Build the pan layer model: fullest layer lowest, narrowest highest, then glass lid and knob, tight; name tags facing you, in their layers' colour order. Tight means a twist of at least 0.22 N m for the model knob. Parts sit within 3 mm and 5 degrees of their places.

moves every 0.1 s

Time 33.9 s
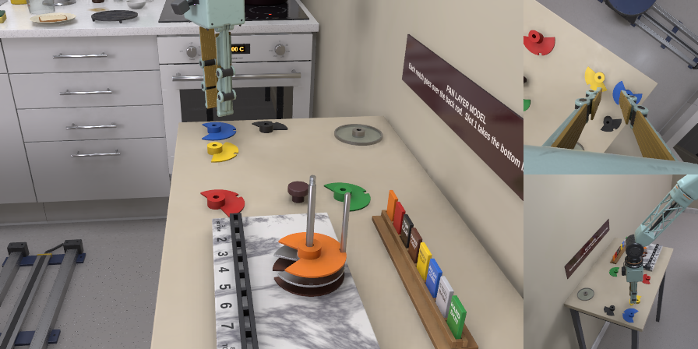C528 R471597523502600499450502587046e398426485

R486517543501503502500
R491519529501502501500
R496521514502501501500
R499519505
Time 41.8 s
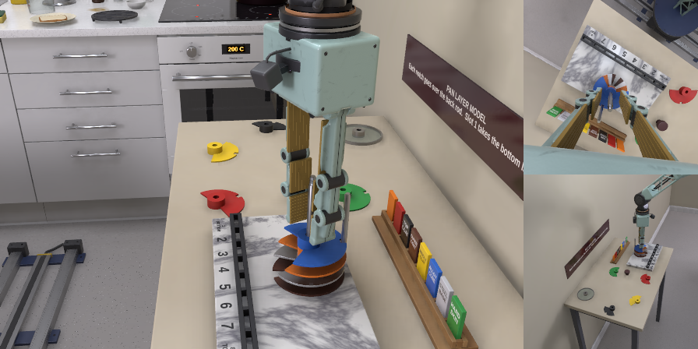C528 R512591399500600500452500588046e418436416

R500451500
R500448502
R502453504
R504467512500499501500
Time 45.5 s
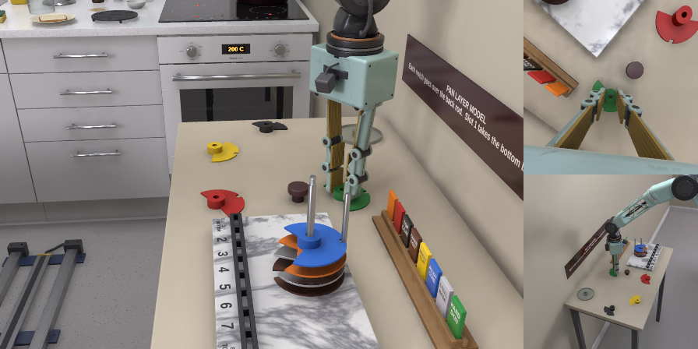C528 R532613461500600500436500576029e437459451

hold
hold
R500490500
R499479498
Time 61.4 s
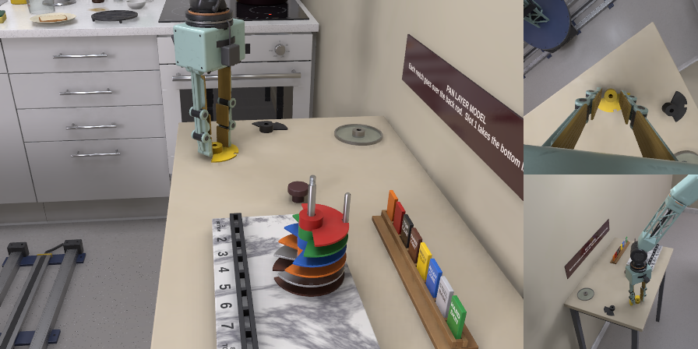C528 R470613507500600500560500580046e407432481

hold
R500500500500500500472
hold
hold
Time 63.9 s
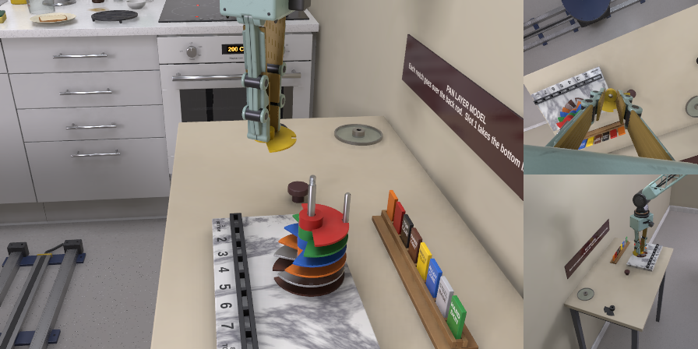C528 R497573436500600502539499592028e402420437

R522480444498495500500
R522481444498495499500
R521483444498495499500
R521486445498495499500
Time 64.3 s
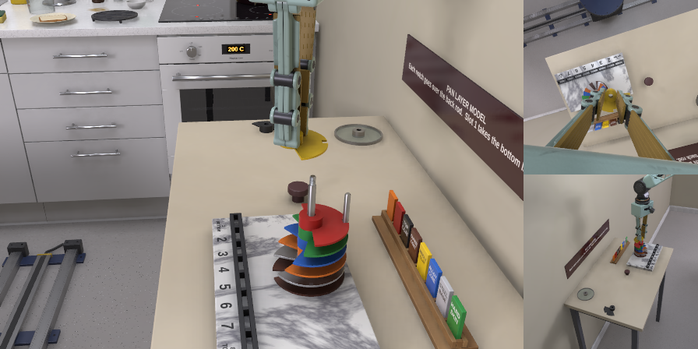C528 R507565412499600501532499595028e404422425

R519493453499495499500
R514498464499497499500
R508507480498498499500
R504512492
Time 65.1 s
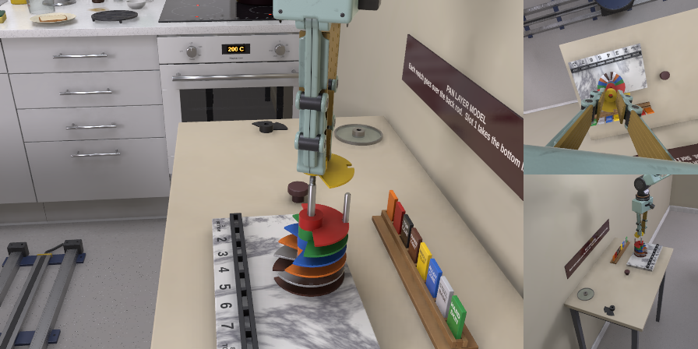C528 R512567399500600500527500596028e409427417

R500506501
R500511501
R500515501500501500500
R499515500
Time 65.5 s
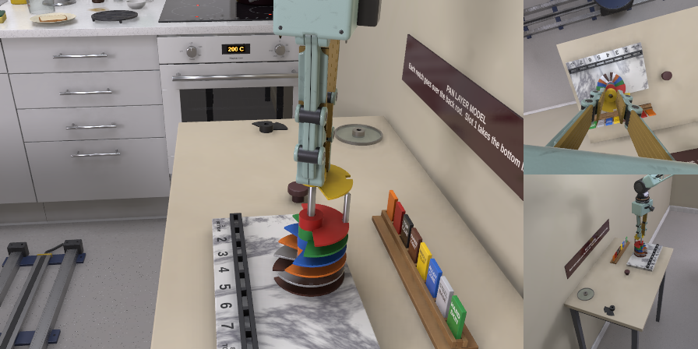C528 R512572399500600500528500596028e411429417

R500515500
R500515500
R500517500
R500517500
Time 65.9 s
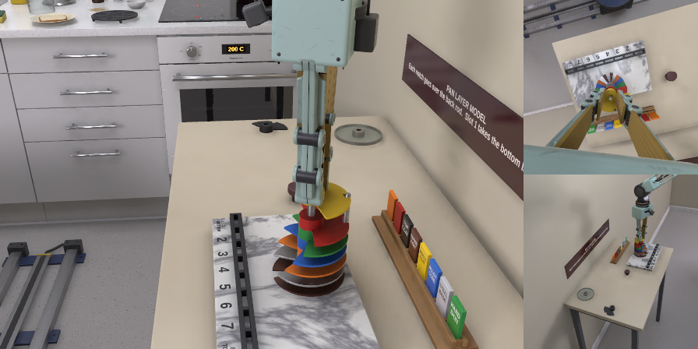C528 R512579399500600500528500596028e413431417

R500516500
R500512500
R500506500
R500502500500500500517
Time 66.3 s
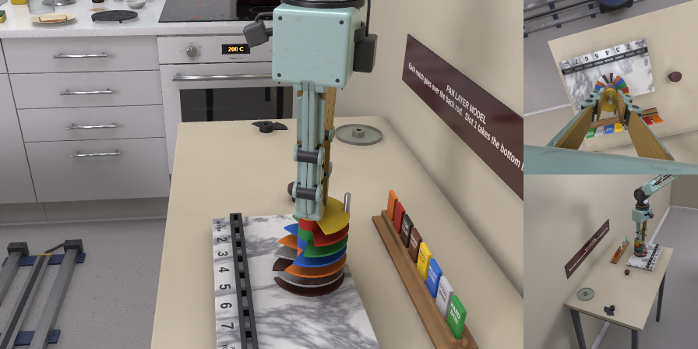C528 R512584399500600500528500596028e415433416

hold
hold
hold
hold
hold
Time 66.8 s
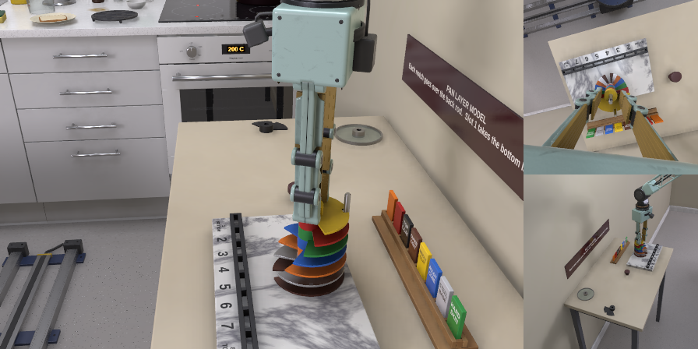C528 R512583399500600500528500596046e415433416

R500489500
R500477500
R500464501
R500461504500499500500
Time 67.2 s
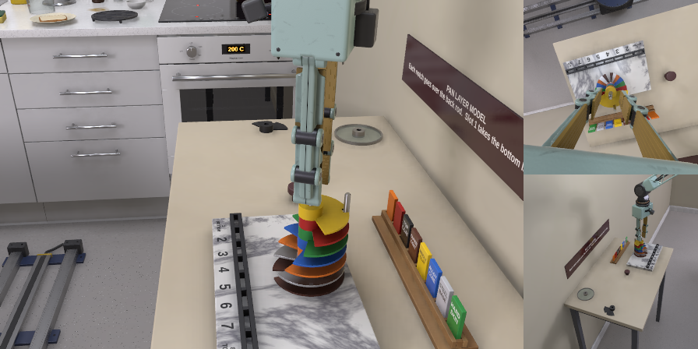C528 R512575399500600500528500596046e412430417

R499469512500497500500
R498482522500495500500
R497498537500492501500
R495508549500489501500
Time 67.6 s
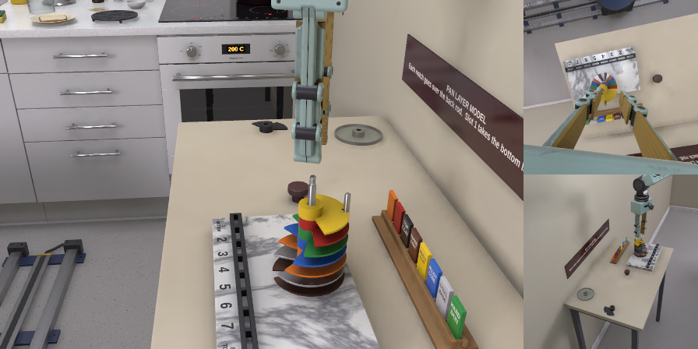C528 R511566406501600500523500597046e407425422

R494514557500487501500
R494516559500487501500
R493515560501487500500
R493515560501486500500
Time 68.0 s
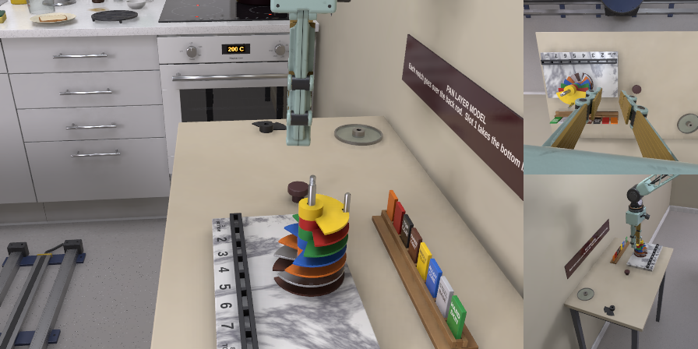C528 R508572434500600499502501600046e408425436

R494516559501486500500
R495517560501487500500
R494516559502487500500
R493515559502487500500
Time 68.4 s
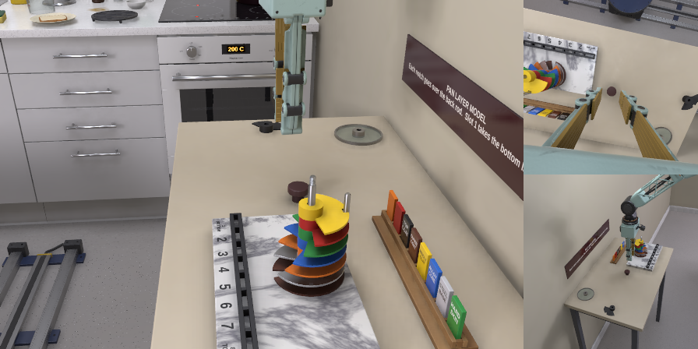C528 R506579459500600498481502598046e409427449

R494516560502486500500
R494516560502486500500
R494516560502487500500
R494516560502487500500
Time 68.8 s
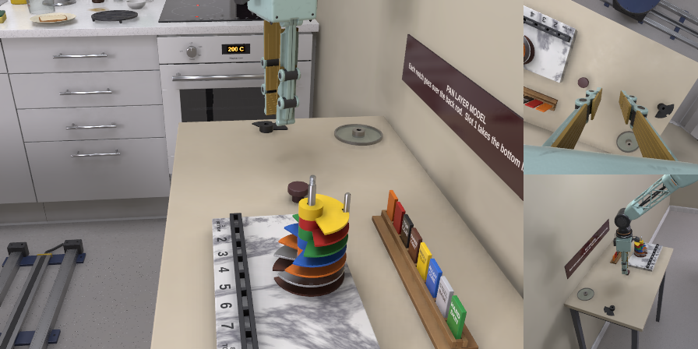C528 R503586485500600499462501592046e411431464

R494516560501487500500
R494516559501486500500
R494516559502486500500
R494516559502487500500
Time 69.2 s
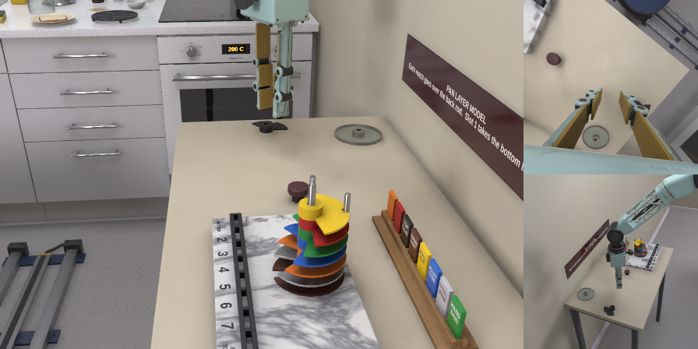C528 R500592507500600498446501584046e412437479

R494516558502487500500
R495515554502488500500
R496517541502491499500
R497520527502494499500
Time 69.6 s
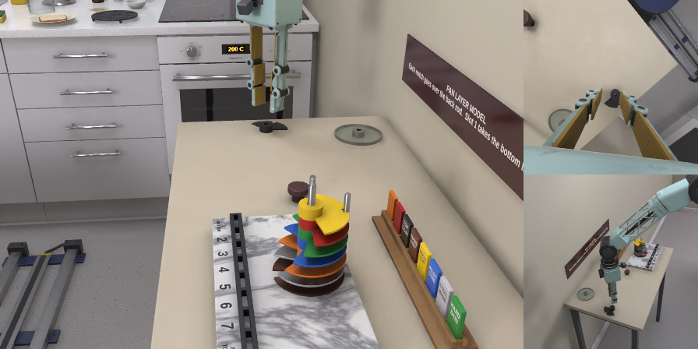C528 R498600533500600498431501572046e414444492

R499521512
R501518503
R500511499
R500504499501500500500
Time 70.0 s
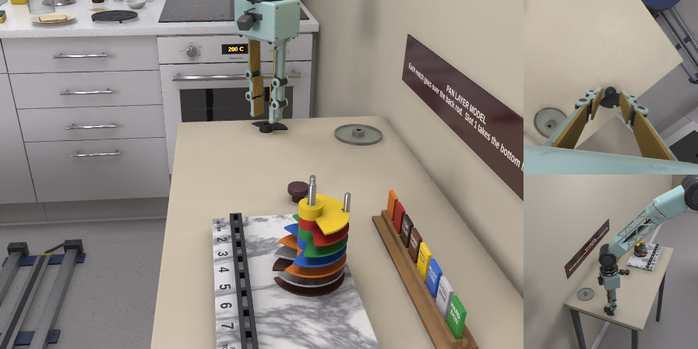C528 R497607536500600499429500570046e416448495

hold
hold
R500505500
R500511500500499500500
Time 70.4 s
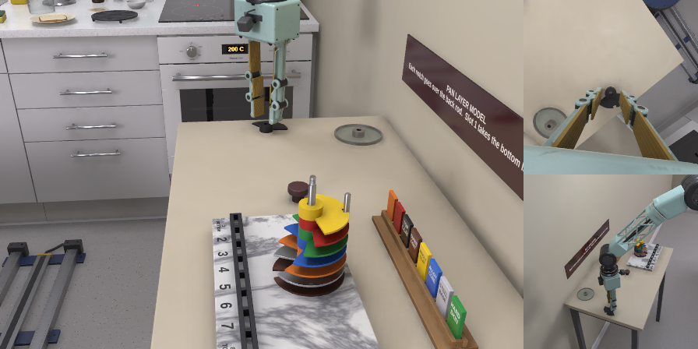C528 R497608536500600500429500570046e416448495

R500514500
R500512500
R500507500
hold
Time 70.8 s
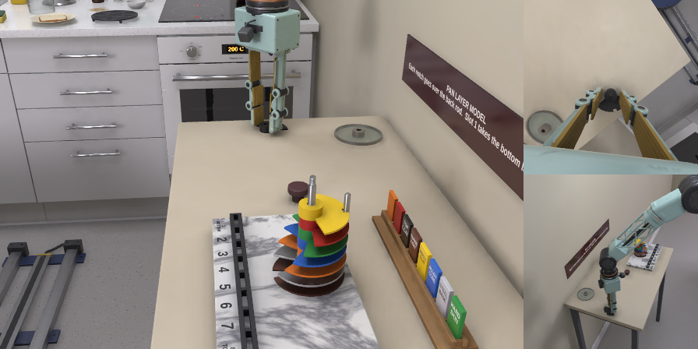C528 R497613536500600500428500570046e418451496

hold
R500500500500500500472
hold
R500500500
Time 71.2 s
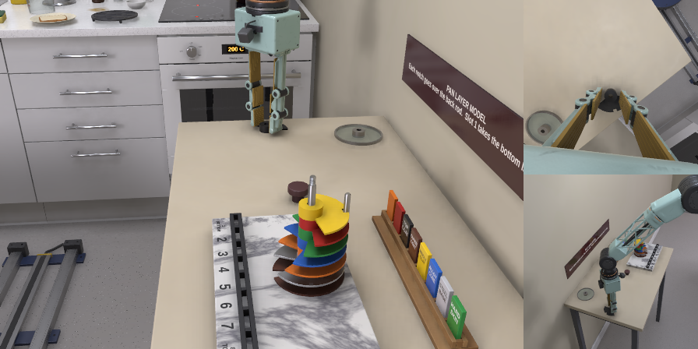C528 R497613536500600500428500570044e418451496

hold
hold
hold
hold
hold
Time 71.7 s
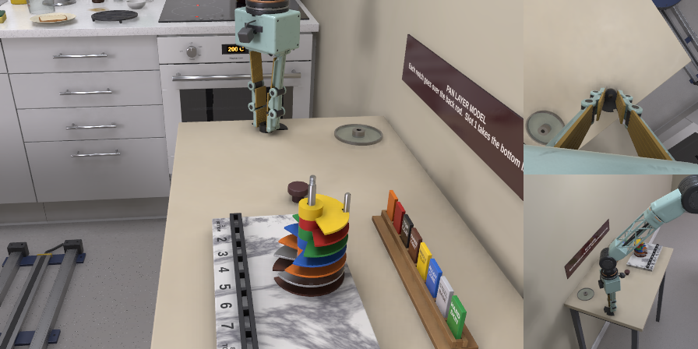C528 R497613536500600500428500570028e418451496

R500489500
R500478498
R500468490500502500500
R502467481500504500500
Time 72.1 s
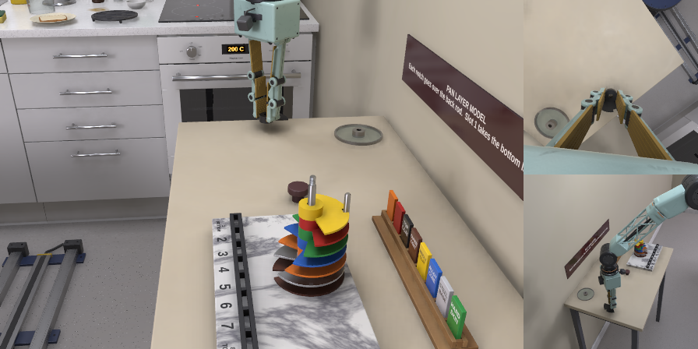C528 R497605535501600500429501570028e415446494

R504471466500508501500
R506477453500511501500
R506483445500512501500
R505482442500513500500
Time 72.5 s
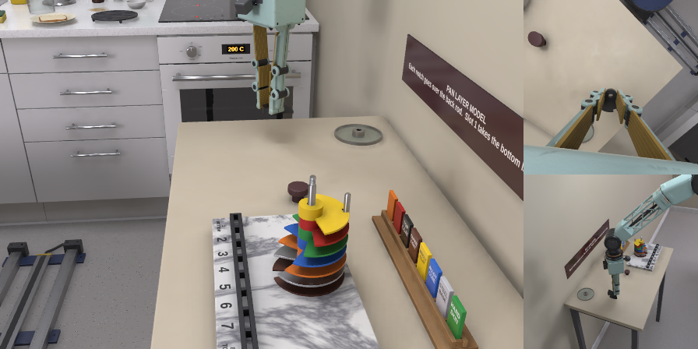C528 R499595516500600501440499580028e413438481

R506483442499513500500
R506483441498513501500
R507483441498513501500
R506483441498514501500
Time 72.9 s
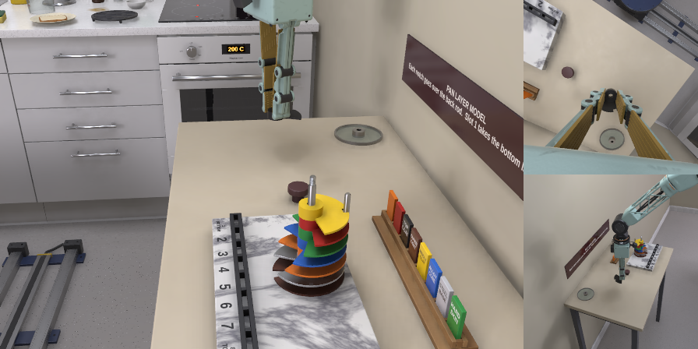C528 R502587491500600501457499590028e411431466

R506483441498514500500
R507483441498513500500
R507482441499513500500
R507483442499513501500
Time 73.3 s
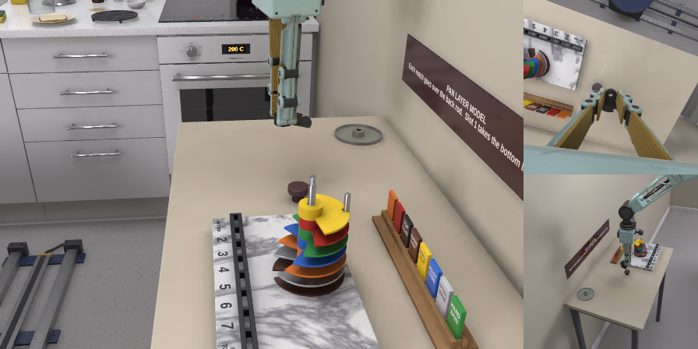C528 R504581469500600501474499596028e409427451

R506483441498513501500
R506483441498513500500
R506483442498513500500
R507483442498514500500
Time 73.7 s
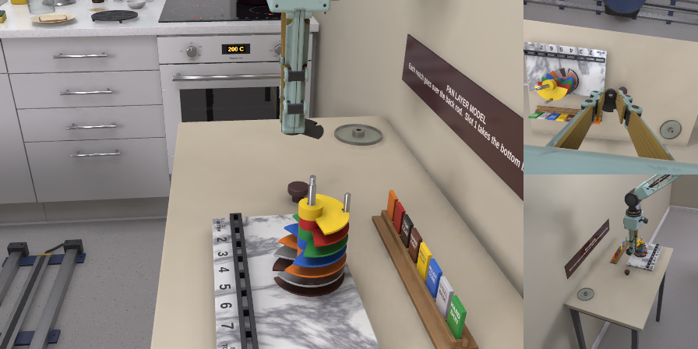C528 R507572440500600501496499600028e408425438

R507484441498514500500
R506485441499513500500
R506486441499513500500
R506489443498513500500
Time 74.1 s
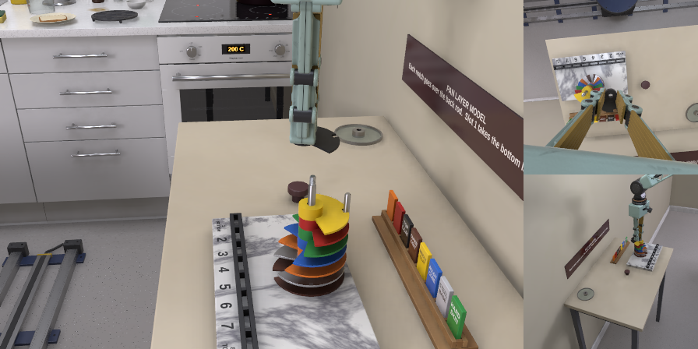C528 R510566418500600501514499599028e407425425

R505494454498510500500
R504499466498507500500
R503507481498504500500
R502512492
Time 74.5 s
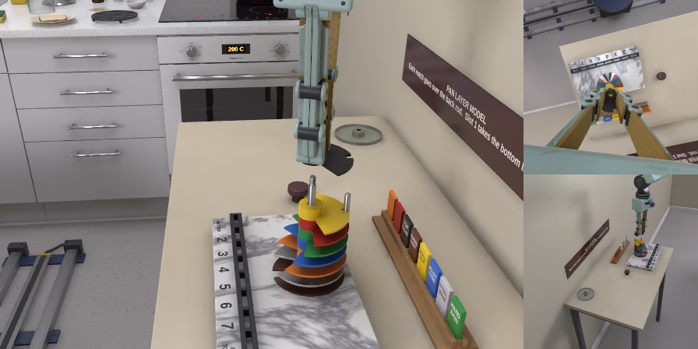C528 R512564400499600501527499596028e409427417

R501509499
R500503501499500499500
hold
hold
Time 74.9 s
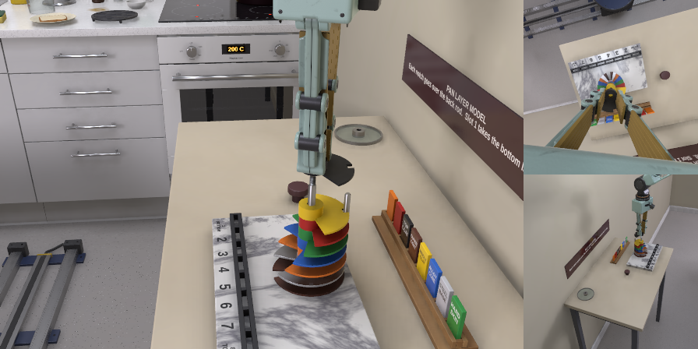C528 R512567399500600500528500596028e409427418

R500506500
R500511500
R500515500
R500514501
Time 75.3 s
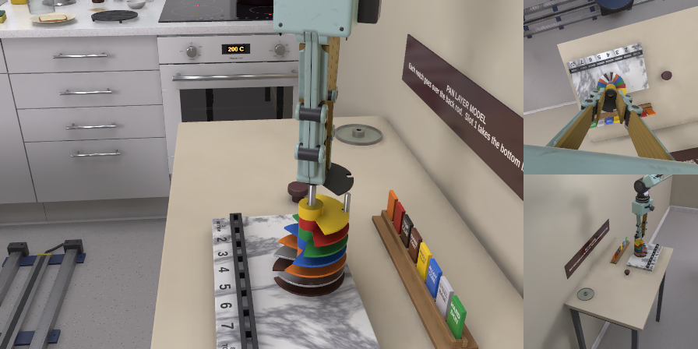C528 R512571399500600500528500596028e411429417

R500514500
R501514500
R500514500
R500513500
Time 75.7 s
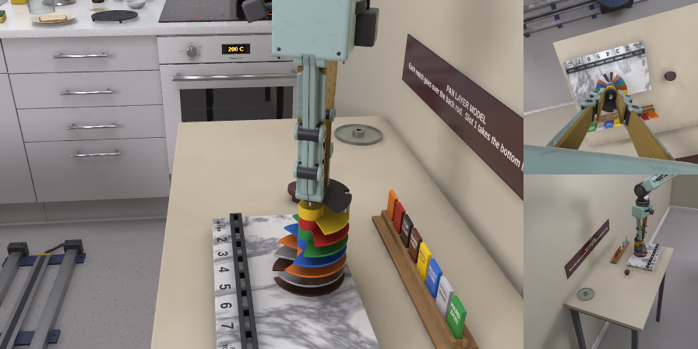C528 R512577399500600500528500596028e413431417

R500508500
R500503500500500500517
hold
hold
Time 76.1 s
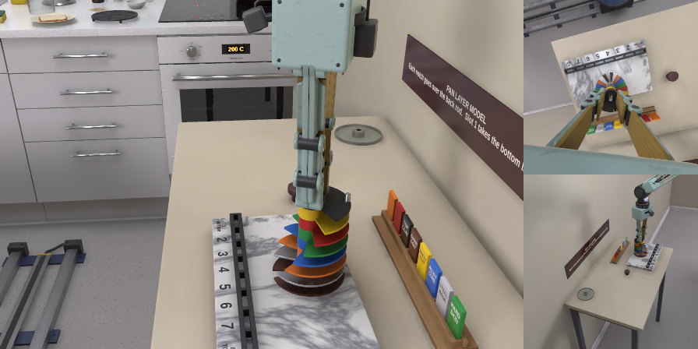C528 R512580399500600500528500596033e414432417

hold
hold
hold
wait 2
R500488500
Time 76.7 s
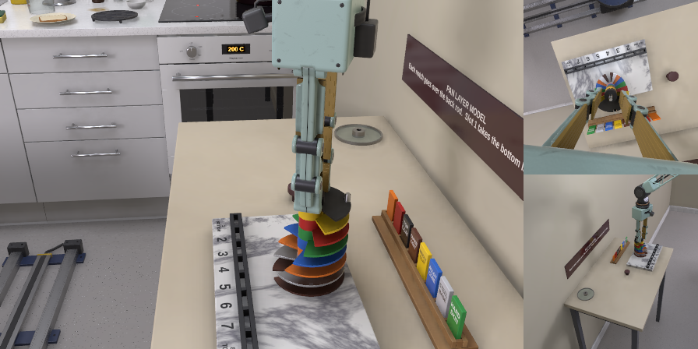C528 R512579399500600500528500596046e414432417

R501476501500500500496
R501467504
R503469509
R506480520500499501500
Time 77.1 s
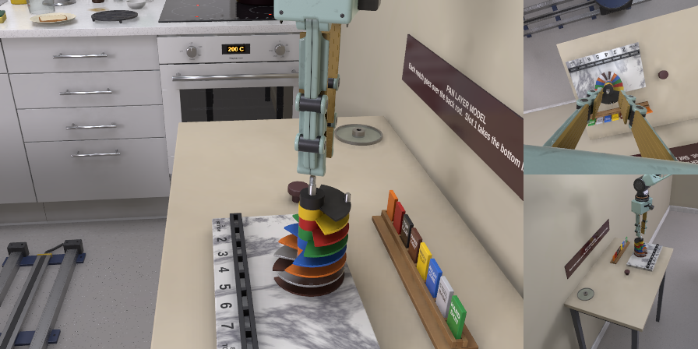C528 R513566402501600500528500596042e409427418

R509494533500498501500
R514509547500497501500
R516514556500497500500
R518517560500497500500
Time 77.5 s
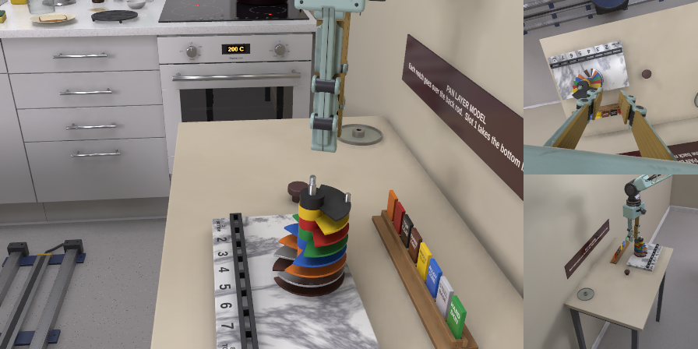C528 R519570423500600499524501597042e413430428

R517517559501497500500
R517517560501496499500
R517518560501496499500
R517517560501496499500
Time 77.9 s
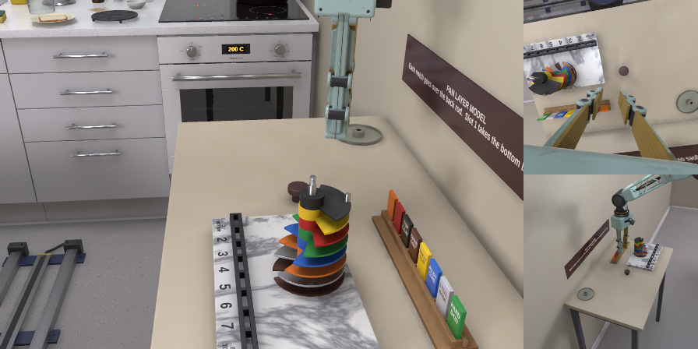C528 R526577448499600499519502598042e421437442

R518518559501497499500
R517518559502497499500
R518518560502496499500
R517518559501496499500
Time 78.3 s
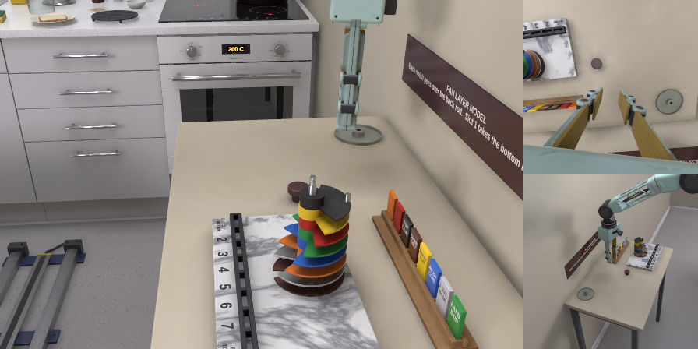C528 R533584474499600499513501599042e428448456

R517518560501497499500
R518517559502497498500
R518518559502496498500
R518518559501496498500
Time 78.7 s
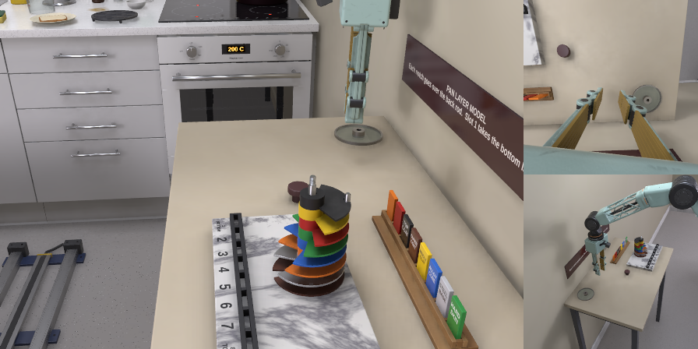C528 R540591499499600499508501600042e435461470

R518518560501497499500
R517518558502497499500
R516518555502497498500
R514520543502497498500
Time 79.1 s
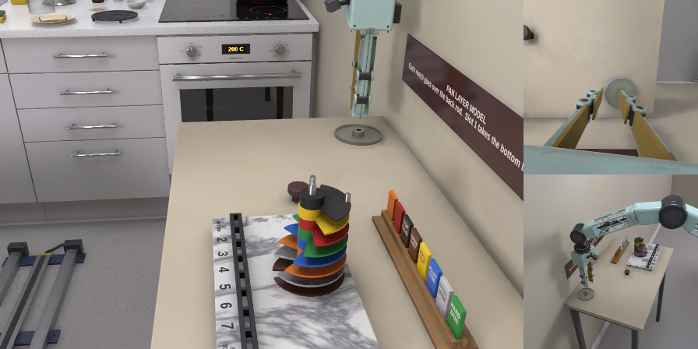C528 R547599524499600499504501600042e441479485

R510521530
R506522514501499499500
R502520505
R501512500
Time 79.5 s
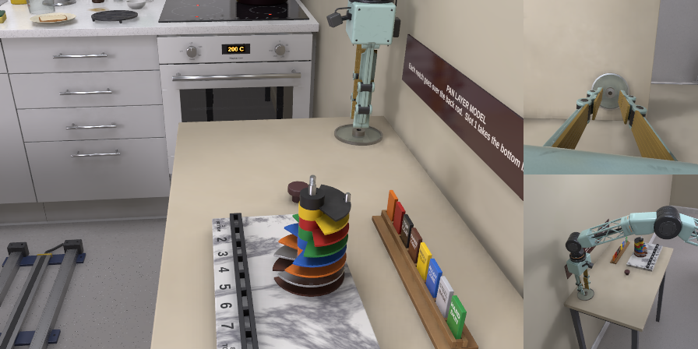C528 R549608530499600499502501600042e444490491

hold
hold
hold
R500506500
